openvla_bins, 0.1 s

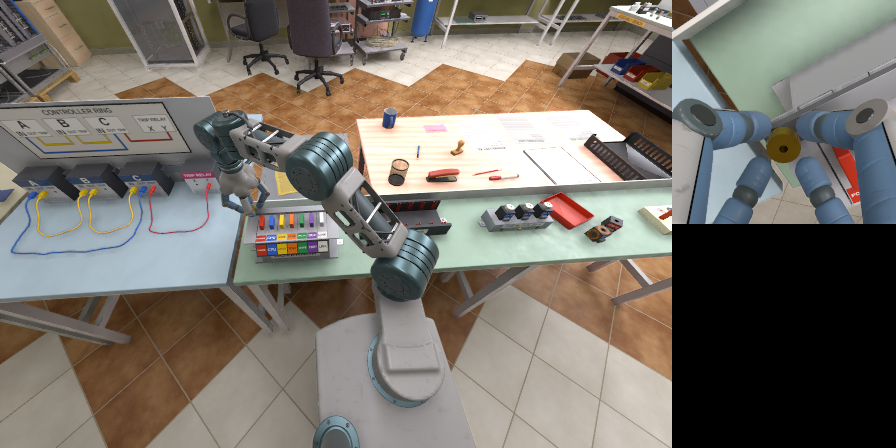R -272 -56 752, 0 59 80, 35 75 -56, 34, tips 0 -27 157, 26 0 157, 0 26 157, -27 0 157. Base. Camera 739, 0 -59 -81

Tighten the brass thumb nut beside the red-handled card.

128 128 128 128 114 109 42 128 130 128 126 128 128 128 126 128 130 128 128 128 128 128
